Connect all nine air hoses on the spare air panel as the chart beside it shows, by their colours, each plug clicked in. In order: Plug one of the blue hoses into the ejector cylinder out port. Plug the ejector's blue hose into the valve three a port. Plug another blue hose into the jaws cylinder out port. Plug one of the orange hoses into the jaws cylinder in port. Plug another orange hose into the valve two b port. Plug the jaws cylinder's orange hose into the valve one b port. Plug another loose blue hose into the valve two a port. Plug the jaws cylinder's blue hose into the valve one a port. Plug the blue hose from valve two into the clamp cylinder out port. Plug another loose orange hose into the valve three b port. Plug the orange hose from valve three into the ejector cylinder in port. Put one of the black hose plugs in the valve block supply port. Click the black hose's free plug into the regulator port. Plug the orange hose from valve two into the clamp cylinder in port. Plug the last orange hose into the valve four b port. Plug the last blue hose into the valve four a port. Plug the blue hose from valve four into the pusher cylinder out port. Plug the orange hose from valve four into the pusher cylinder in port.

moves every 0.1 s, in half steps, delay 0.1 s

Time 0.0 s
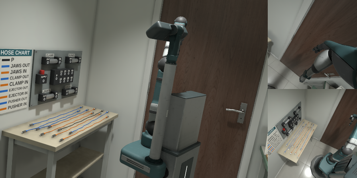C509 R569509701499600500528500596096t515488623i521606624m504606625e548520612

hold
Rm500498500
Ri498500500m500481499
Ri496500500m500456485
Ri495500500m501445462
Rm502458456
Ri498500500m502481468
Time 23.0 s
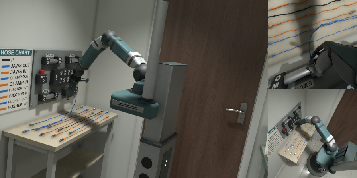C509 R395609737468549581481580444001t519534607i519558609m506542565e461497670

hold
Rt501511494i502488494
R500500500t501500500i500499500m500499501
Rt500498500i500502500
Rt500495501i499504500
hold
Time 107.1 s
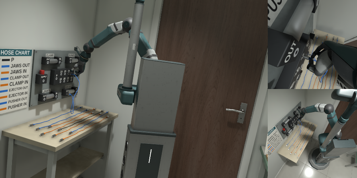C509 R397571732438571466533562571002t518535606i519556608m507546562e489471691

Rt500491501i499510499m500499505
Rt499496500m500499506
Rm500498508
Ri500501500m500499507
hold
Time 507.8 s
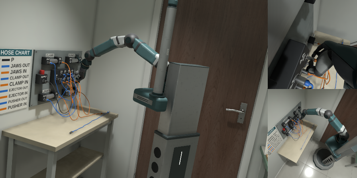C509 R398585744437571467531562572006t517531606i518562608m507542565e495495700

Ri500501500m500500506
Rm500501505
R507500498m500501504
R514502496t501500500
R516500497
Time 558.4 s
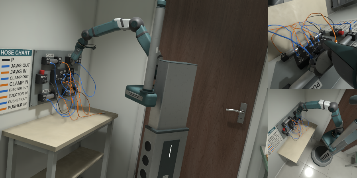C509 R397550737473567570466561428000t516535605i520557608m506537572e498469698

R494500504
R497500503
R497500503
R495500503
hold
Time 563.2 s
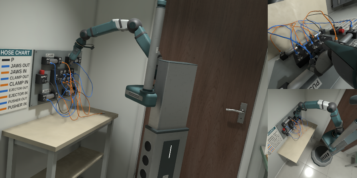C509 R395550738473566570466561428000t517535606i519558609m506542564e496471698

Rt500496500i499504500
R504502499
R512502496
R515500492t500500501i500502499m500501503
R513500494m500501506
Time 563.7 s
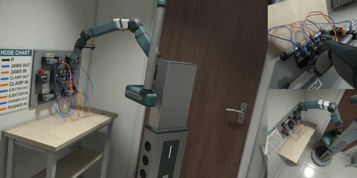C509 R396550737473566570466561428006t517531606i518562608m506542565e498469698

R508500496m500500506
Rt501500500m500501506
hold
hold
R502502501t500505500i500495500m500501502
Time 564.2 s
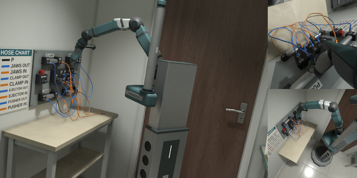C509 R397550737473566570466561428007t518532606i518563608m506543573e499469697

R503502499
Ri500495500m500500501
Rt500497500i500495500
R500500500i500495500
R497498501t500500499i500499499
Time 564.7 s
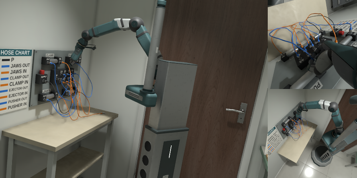C509 R398550736473567569466561428003t517532607i518556608m506543574e499469697

R497498503t501506497i501497497m500500497
R494498504t501510495i501495496
Rt501508496m500500497
R492496504t501505498i501495498m500500497
Rt501506497i501494497m500500497
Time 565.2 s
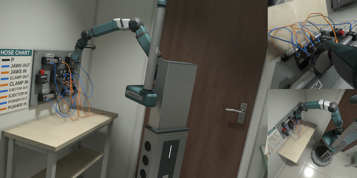C509 R397550737473567569467561428000t518535605i519557607m506543571e498469698

Rt500507497m500500497
Ri501493497m500500497
Ri501493496m500500497
Rt501509496i502491495m500500497
R490496505t502514493i503487492m500500497
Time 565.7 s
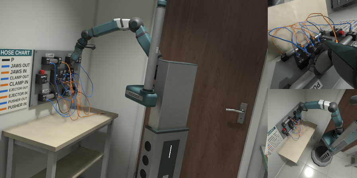C509 R397550737473567569467561428000t518535605i519557607m506543566e498469698

R487494508t502515492i503486491
R484494509t502516492i503484491m500501498
R480494510
R477496511m500501499
R482496509
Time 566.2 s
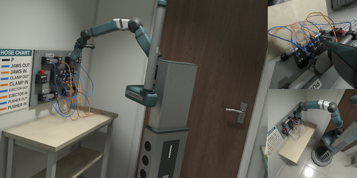C509 R396550737473567569467561428000t518536605i519556607m506544563e497470698

R485496508
R490496505
hold
hold
hold
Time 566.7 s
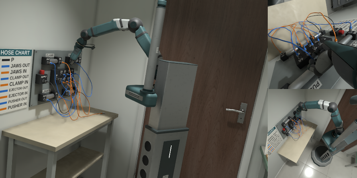C509 R396550737473567569467561428000t518536605i519556607m506545563e497470698

hold
hold
hold
R499496502
R506496500t502513493i503487492
R507498498t502512494i503488493
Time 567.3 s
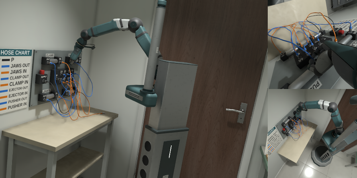C509 R396550737473567569467561428000t517536606i519556608m506545563e498469698

Rt502511494
Rt502510495i503489493
Rt502509495
Rt501507496i501492495
Rt500502499i496498499
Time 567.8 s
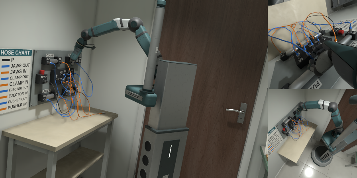C509 R397550737473567569466561428000t517537605i524553607m506545563e499469698

Rt499498501i496504502
Rt500495502i499506502
Rt500493502i499508501
Rt500491501i498511499m500499505
Rt500495500i498507499m500498507
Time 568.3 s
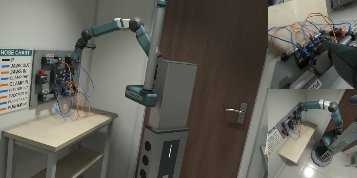C509 R397550737473566570466561428006t517531607i518561609m506545563e499469698

Rm500498508
Rm500500506
Ri500499500m500501504
R500498500
R505490491500498500500
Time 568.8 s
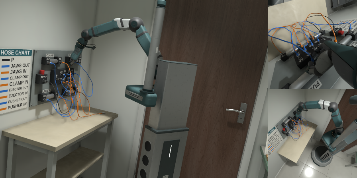C509 R397550737473566570466561428012t517528607i517566608m506543573e499469698

R512484483m500500501
R527482475500498500500
R546486469
R570494467497506503500
R589500469492516504500
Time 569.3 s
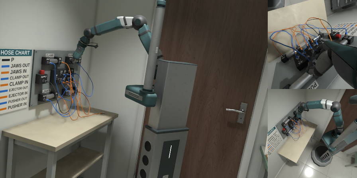C509 R405546731471567569467561428012t517528607i517565608m506543574e509462693

R591506474489524507500
R585514478487530508500
R581520485485532508500
R577526490485534508500
R571530496485534508500
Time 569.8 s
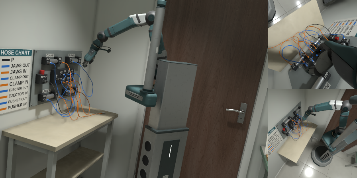C509 R429550725483572567444549433012t517528607i517565608m506543574e528455689

R567534501487534508500
R561540506487534508500
R556544510487534508500
R549546517487534508500
R544548519489532509500
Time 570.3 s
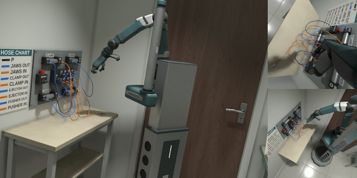C509 R447561726497580560421535450012t517528607i517565608m506543574e535453688

R539550522489532509500
R536552525489534509500
R531552527489534509500
R528554529489534509500
R524554529488534511500
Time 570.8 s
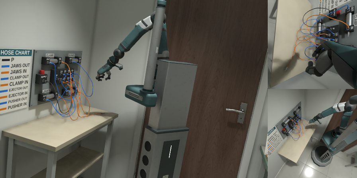C509 R457575731508587549406523474012t517528607i517565608m506543574e529455692

R521556530490534511500
R518558534490532511500
R516558535490532511500
R511558535490534511500
R509558535489534513500
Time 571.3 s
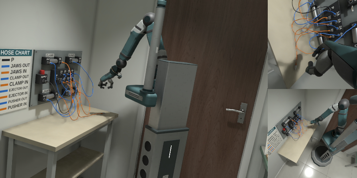C509 R462592739512592536401512504012t517528607i517565608m506543574e516460703

R505560535489532513500
R502562537489532513500
R500564538489532513500
R495564539490532516500
R492566537490530516500
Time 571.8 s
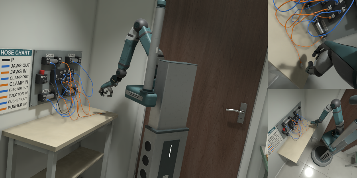C509 R462609748509597522406501534012t517528607i517565608m506543574e503473718

R488568536489530515500
R479570537490528516500
R474568533490524516500
R475556525494514511500
R477542518
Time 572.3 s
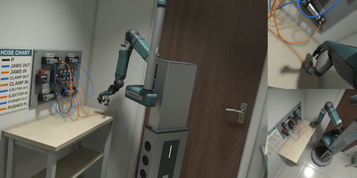C509 R456628757499599510418494557012t517528607i517565608m506543574e493491730

R485522508
R495506503
hold
hold
hold
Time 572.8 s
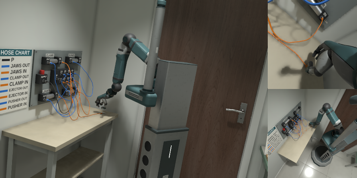C509 R454632759498599510418493557012t517528607i517565608m506543574e491494731

hold
hold
R508508509500502500500
R515518518500506500500
R521528526500508500500
R524536529501508498500
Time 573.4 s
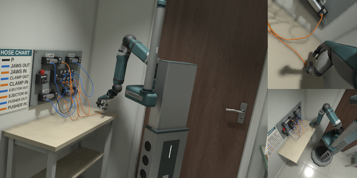C509 R456636762499599510421493560012t517528607i517565608m506543574e491498734

R520536523
R511534512502502501500
R505530504
R501524503
R490512509506490496500
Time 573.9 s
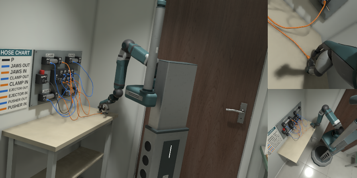C509 R459644766499599511422493562012t517528607i517565608m506543574e490506739

R482504515512480489500
R477500518516476489500
R475498519518476491500
R473498516518476491500
R474500514518476491500
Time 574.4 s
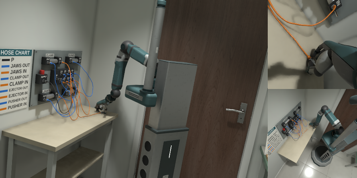C509 R453645771505596526410493543012t517528607i517565608m506543574e489508738

R472500514520476492500
R473500512521476494500
R472498509521478494500
R472498508521478494500
R472500508518482496500
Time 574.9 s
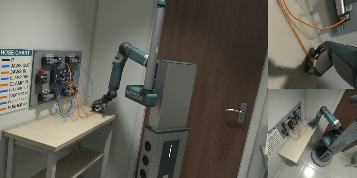C509 R445644775503589545402493521012t517528607i517565608m506543574e486511737

R470502507515484499500
R469500504518484498500
R472498503520482498500
R474498502519484500500
R478500501513488500500
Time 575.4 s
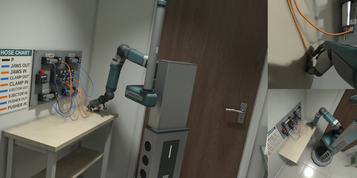C509 R437644777497580560400493504012t517528607i517565608m506543574e483515735

R487500500506494500500
hold
hold
hold
hold
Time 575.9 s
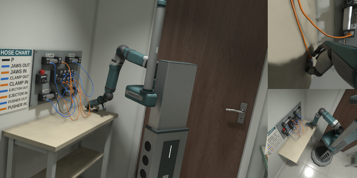C509 R436644777495578562400493502012t517528607i517565608m506543574e483516735

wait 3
R503502497
R506504494498500499500
R506504494
R503504499
Rt501500500
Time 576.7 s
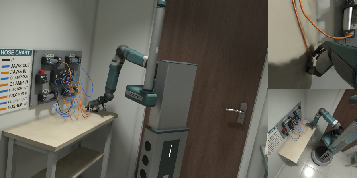C509 R437644776496579562400493502011t517528606i517565608m506543574e482516735

hold
hold
R500502500t501505500i501495500
hold
Ri501495500
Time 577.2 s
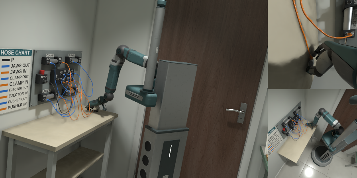C509 R437644776496579561400493502008t517530606i518563608m506543574e482516735

Ri500495500
Ri500495500
Ri501495500
Rt501502498i501496497m500500499
Rt502508495i502492494m500500497
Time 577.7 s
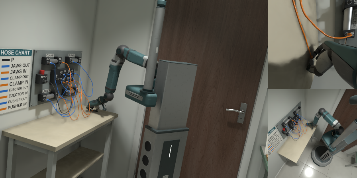C509 R436644776496579562400493502003t517533606i519558608m506543574e482516735

Rt502513493i503488492
Rm500500497
Rt501513494i502485492m500500497
Rm500500497
Rm500500497
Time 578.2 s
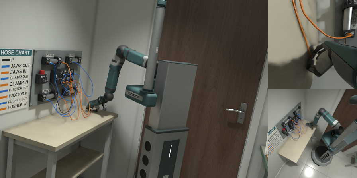C509 R436644776496579561400493502002t518534606i520558608m506543569e482516735

hold
Rm500500497
Rm499496501
hold
hold
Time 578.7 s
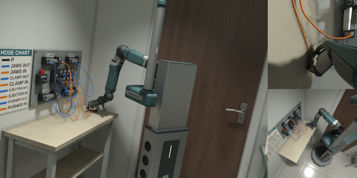C509 R436644776496579561400493502000t517534606i519558608m506540568e482516734

Rm500498503
Rm500498503
Rm500498503
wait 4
R511498497500502500500
R523492493
R538482487
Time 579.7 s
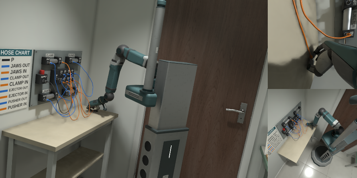C509 R439644775496579561400493503000t517534606i519558609m506537572e483515735

R551472479503500497500
R562460472506496489500
R568446466508490484500
R566434461510484478500
R560426459511480474500
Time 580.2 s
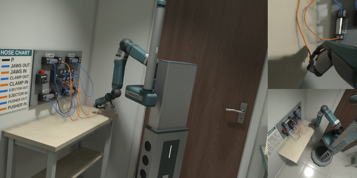C509 R455631766500575566400504495000t517534606i519558609m506537572e489499732

R551420460511478474500
R541414461510476476500
R529412463510474476500
R520412467508474475500
R508412469508472477500
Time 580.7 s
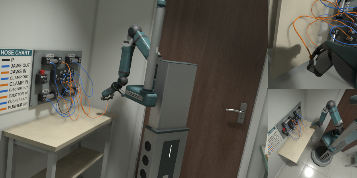C509 R465608756500568573407528474000t517534606i519558609m506537572e502474718

R499412470509472480500
R490414473509470480500
R482416477509470480500
R473418480508470482500
R463422483508470482500
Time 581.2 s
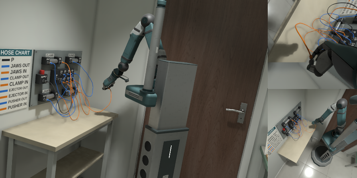C509 R462584749491562578425547454000t517534606i519558609m506537572e521458700

R456426487508470482500
R448428491508470484500
R441434495508468484500
R433440499508468482500
R427446505508470484500
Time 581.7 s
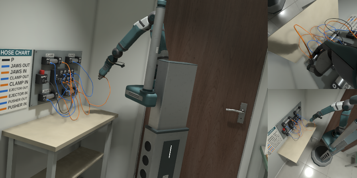C509 R447565747478559578450562439000t517534606i519558609m506537572e527455694

R421452509508470484500
R415462516508470484500
R409470520509470486500
R410478523506474487500
R416486524506478489500
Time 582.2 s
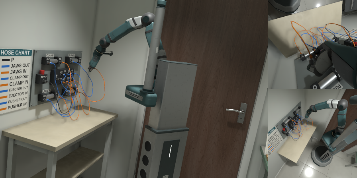C509 R425556750466558574476571434000t517534606i519558609m506537572e518459697

R432492521504486495500
R453496516503494499500
R475496506
R493498502
hold
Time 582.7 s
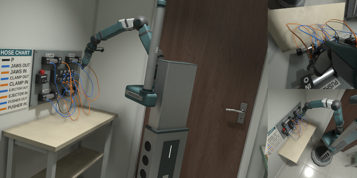C509 R411554754462558572485573434000t517534606i519558609m506537572e506465702

hold
hold
hold
hold
hold
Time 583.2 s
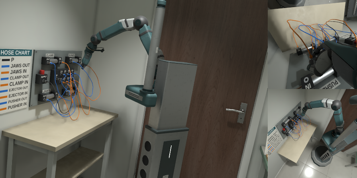C509 R411554754462558572485573434000t517534606i519558609m506537572e506465702

hold
hold
hold
R496492518499504502500
R494486538501508504500
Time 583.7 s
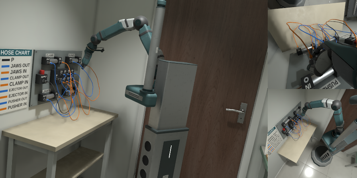C509 R411553756462557573483573434000t517534606i519558609m506537572e506466702

R492482550501512504500
R488480553500512506500
R485486539501508504500
R486494523501504503500
R490496511
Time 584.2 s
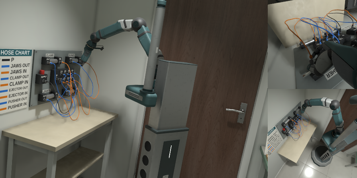C509 R407550767466556576475572436000t517534606i519558609m506537572e503469707

R492498504
R495498503
R495500503
R495500503
R495500503
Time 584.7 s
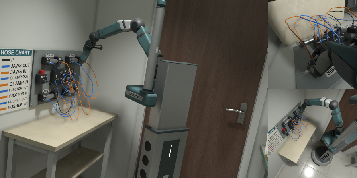C509 R406550768466556576475572436000t517534606i519558609m506537572e502470707

hold
hold
hold
Rt500501500i500496498m501506503
R496498501t501508496i501491495m501506502
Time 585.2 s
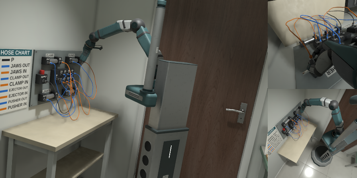C509 R406550768466556576475572436000t517534606i519558609m506538572e501470707

R493498502t502516491i503484490m500503500
R491498503t502522487i504480486m500500497
R488498504t502522487
R485498506m500500497
Rt502521487i504479485m500500497
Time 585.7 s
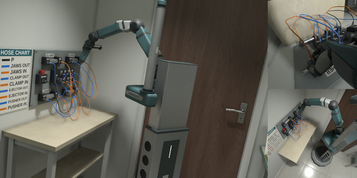C509 R404549768466556576475572436000t518535606i519558609m506542571e500471708

Rm500500497
R495500503
R499500502m500500497
hold
hold
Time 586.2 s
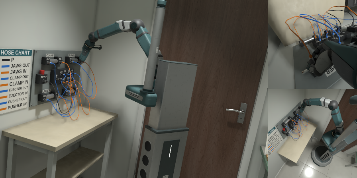C509 R404549768466556576475572436000t519534606i519558609m506542566e500470708

Rm500501498
Rt501516491i503484489m500501499
R500500500t500506497i501494497
R498500499500500500500t500499500i500501500m500499501
Rt500497500i500503500
Rt500495502i500504500
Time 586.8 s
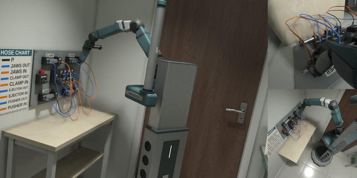C509 R404549768466556576475572436002t519534606i519559609m506542565e500470708

Rt500496501
Rt500499500i500503500m500500502
Ri499502499m500501505
Rt499502499i499501499m500501506
Rm500501505
